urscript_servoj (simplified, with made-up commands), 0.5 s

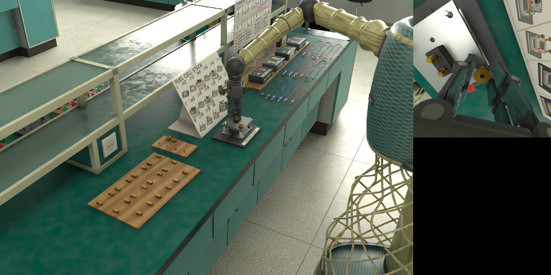R joints 99 58 61 105 89 68 -156, 709 -356 922, 0 0 -100, 36 -93 0, 29. Torso joints 758. Base. Camera 674 1484 1934, 8 -84 -53, -100 -9 0
servoj([1.7198, 1.0149, 1.0676, 1.8240, 1.5529, 1.1912, -2.7185])
rq_move(188)
set_torso([0.758])
set_base([0.000, 0.000, 0.0000])

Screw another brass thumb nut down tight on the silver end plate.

servoj([1.6987, 1.0204, 1.0912, 1.8231, 1.5447, 1.1979, -2.6355])
rq_move(216)
set_torso([0.761])
set_base([0.000, 0.000, -0.0001])
